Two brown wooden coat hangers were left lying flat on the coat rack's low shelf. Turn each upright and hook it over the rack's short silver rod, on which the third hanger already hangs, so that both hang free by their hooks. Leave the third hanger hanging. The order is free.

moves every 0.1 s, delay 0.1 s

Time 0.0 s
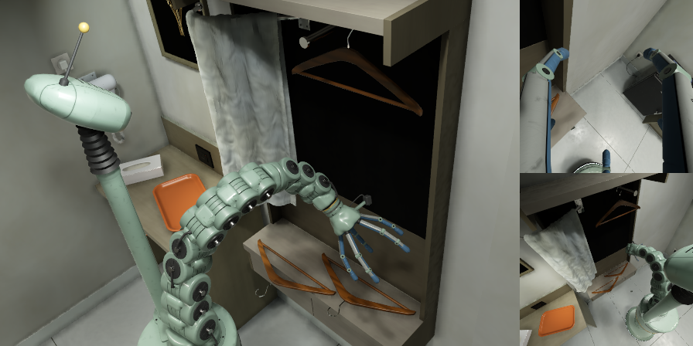C537 R548779492559573466430525433182t500400692i595469692m559581692r441581692l405469692e469694489

hold
Ri504499499l496499499
Ri515495493l485495493
Ri527491486l473491486
Ri530490483l470490483
Ri526492483l474492483
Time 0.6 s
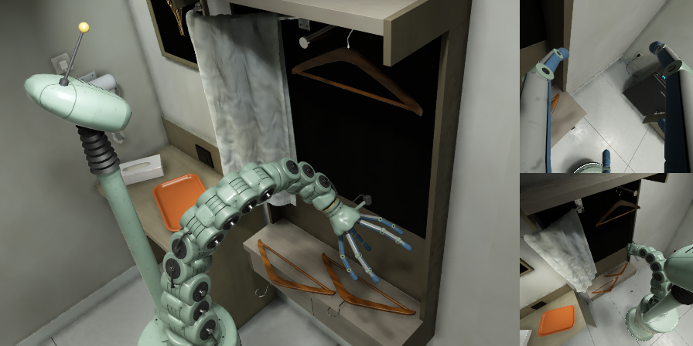C537 R548779492559573466430525433182t500400691i610464685m559581692r441581692l390464685e469694489

Ri516495487l484495487
hold
Ri503499497l497499497
hold
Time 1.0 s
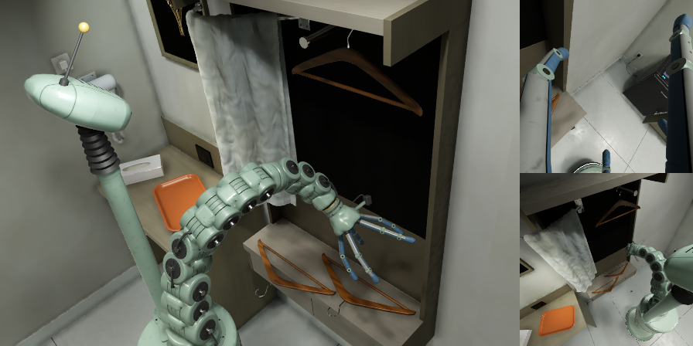C537 R548779492559573466430525433182t500400692i634457670m559581692r441581692l366457670e469694489

R499502502501500501500t500506500m497495500r503495500
R499505505504499501500t500512500m493491500r507491500
R497512510508499502500t500511500m493491500r507491500
R495519515513498504500t500509500m494491500r506491500
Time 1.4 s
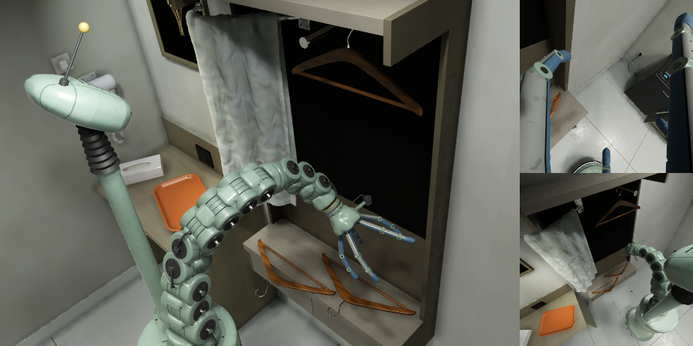C537 R548780493559574468431526433174t500407692i636456668m555575692r445575692l364456668e469694488

R491528523517497506500t500506500m494491500r506491500
R489535532521496507500t500505500m494491500r506491500
R487540538522496507500t500506500m494491500r506491500
R487542541521496507500t500507500m494491500r506491500
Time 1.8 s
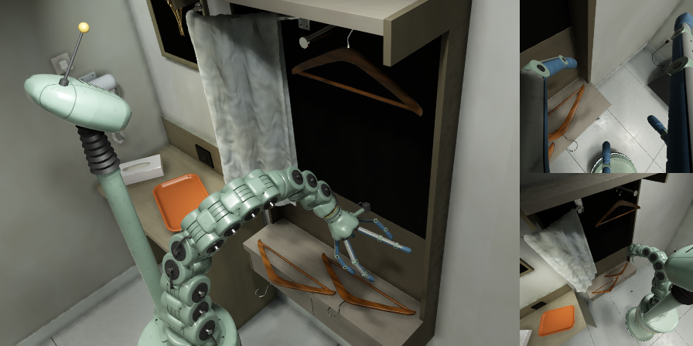C537 R544792504554583488431536437148t500417692i636456668m546564692r454564692l364456668e472697482

R486543542518497507500t500508500m494491500r506491500
R487543543515497506500t500508500m493491500r507491500
R487544544513497506500t500508500m493491500r507491500
R486545544511498506500t500508500m493491500r507491500
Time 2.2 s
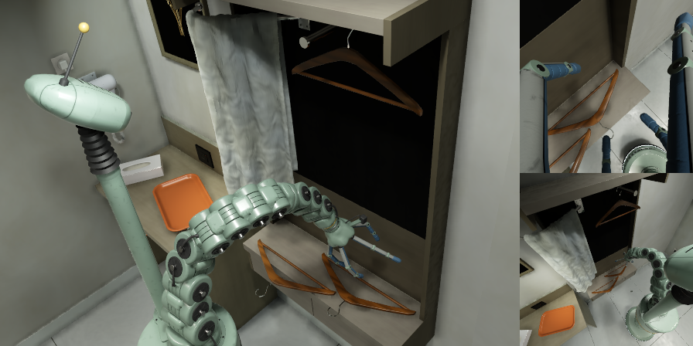C537 R539810523546588511429544445123t500427692i636456668m538552692r462552692l364456668e477706484

R486544544509498505500t500509500m493491500r507491500e509531528
R485544545507498504500t500509500m497496500r503496500e506534532
R484544544506499503500t500510500m497496500r503496500e501534536
R482544545505499502500t500509500m498497500r502497500
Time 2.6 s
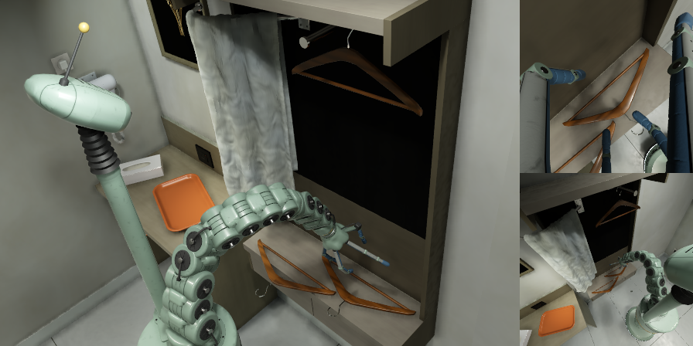C537 R532828542539589523427545449098t500439692i636456668m530542692r470542692l364456668e481719495

R482543545504498501500t500510500
R481541547504498501500t500506499i502499498m496494499r504494499l498499498
R478539547503498501500t500518497i498500501m489485497r511485497l502500501
R477535548502498500500t500503500i503499497m499499500r501499500l497499497
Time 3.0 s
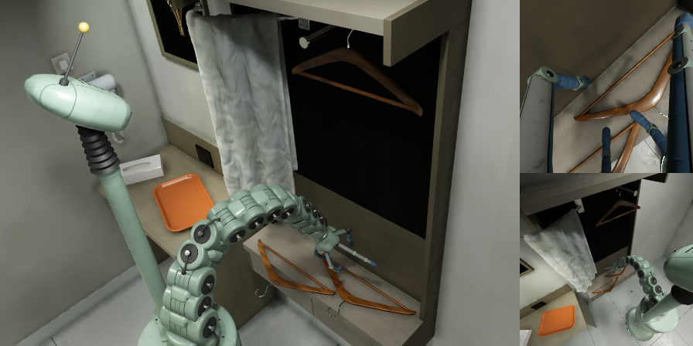C537 R524846561535589528426545450084t500451692i636456668m528538692r472538692l364456668e479734513

R476530546502499500500t500497501i505498495m504505501r496505501l495498495
R474525542501499502500i505498495l495498495
R470518538500500504500i505498495l495498495
R461514533499501507500
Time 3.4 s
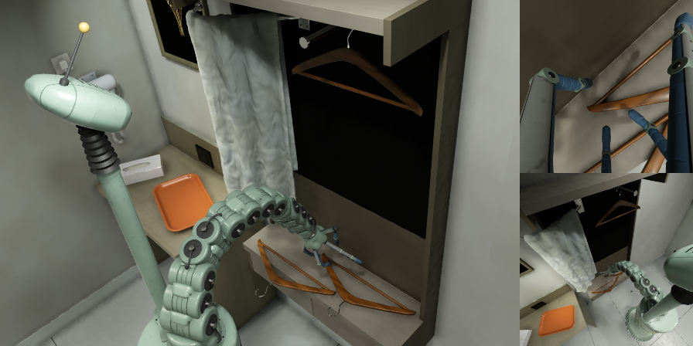C537 R514859579533589530426544450081t500453692i635456668m527538692r473537692l364456668e470746530

R452509523497503510500
R443504513494505512500
R438504501491506514500
R438502493490507514500
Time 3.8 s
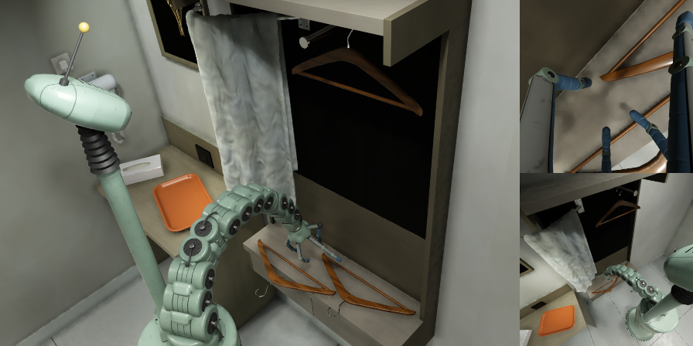C537 R494864589522594524419532451083t500452692i637456667m528538692r472538692l363456667e459749541

R443503487490507513500
R448505483490507511500
R457507484490506509500
R466509486491505507500
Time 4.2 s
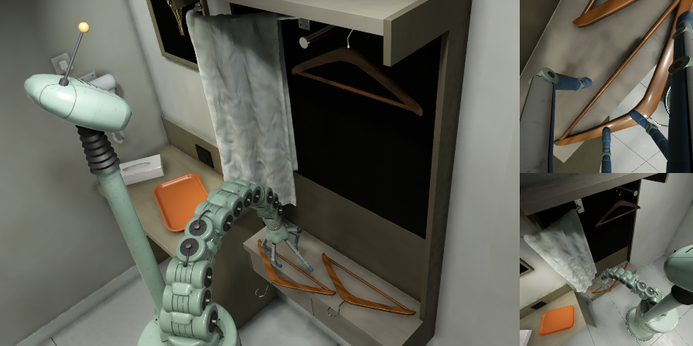C537 R469866584507599510410511457083t500452692i637456667m528538692r472538692l363456667e450747546

R478510491494504504500
R488510494496502502500
R495507497498501501500
hold
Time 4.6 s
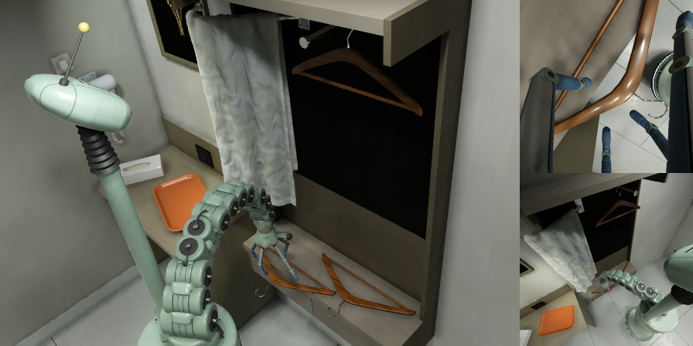C537 R458870579501600501408501462083t500452692i637456667m528538692r472538692l363456667e445749549

hold
R500500500
R501504498
R501508495
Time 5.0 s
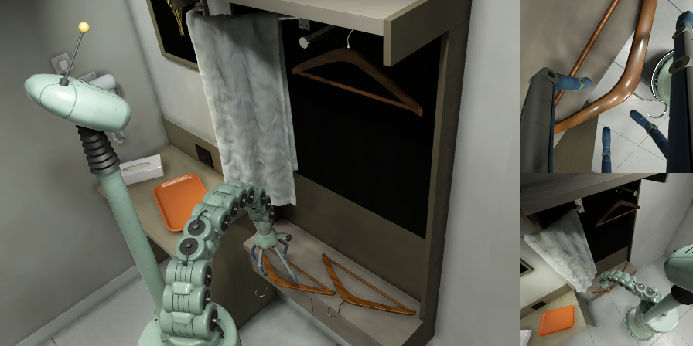C537 R457871579500600500407500462083t500452692i637456667m528538692r472538692l363456667e445750549

R501513495
R500515497
R500512498
R500507499
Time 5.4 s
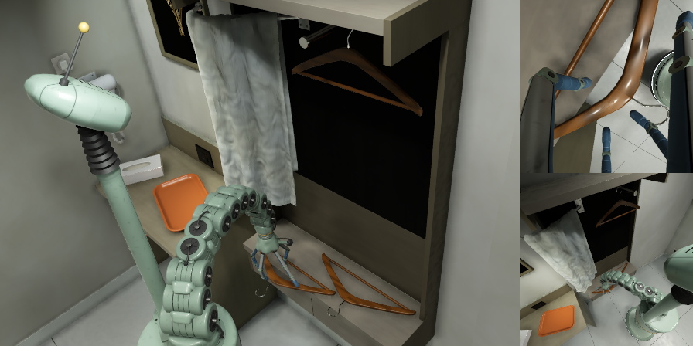C537 R457876577500600500407500462083t500452692i637456667m528538692r472538692l363456667e446754549

R500504500
R500502500
hold
hold
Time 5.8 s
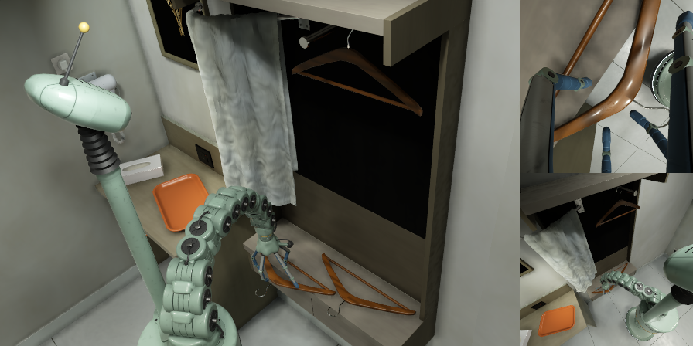C537 R458877577500600500407500462083t500452692i637456667m528538692r472538692l363456667e446756549

hold
R500501500
R500503500
R500505500
R500505500
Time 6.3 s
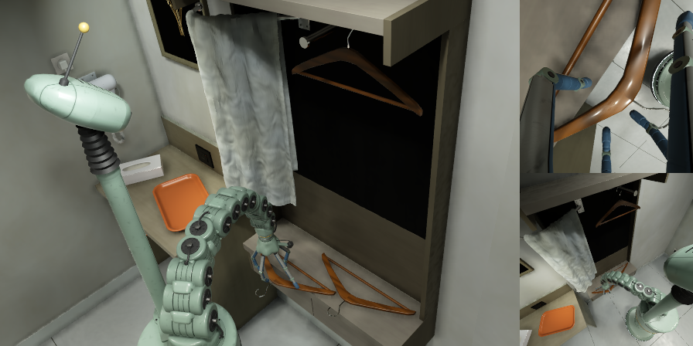C537 R458878577500600500407500462083t500452692i637456667m528538692r472538692l363456667e446756549

R500505500
R500505500
R500505499
R500505499
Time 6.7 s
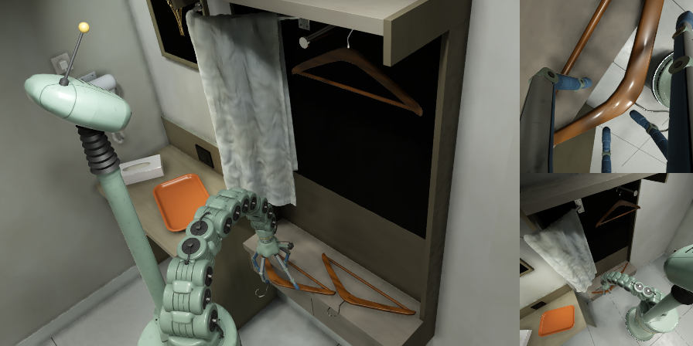C537 R458880577500600500407500462083t500452692i637456667m528538692r472538692l363456667e446758549

R500505500
R500500500
hold
hold
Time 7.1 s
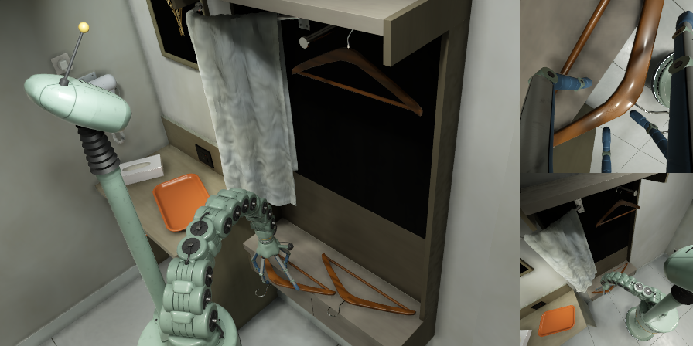C537 R458881577501600500407501462083t500452691i637456667m528538692r472538692l363456667e446758549

R500500500
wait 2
R499500500t500505500i501500498m497496500r503496500l499500498
R497500499t500511500m494492500r506492500
R497500499t500512500m493490500r507490500
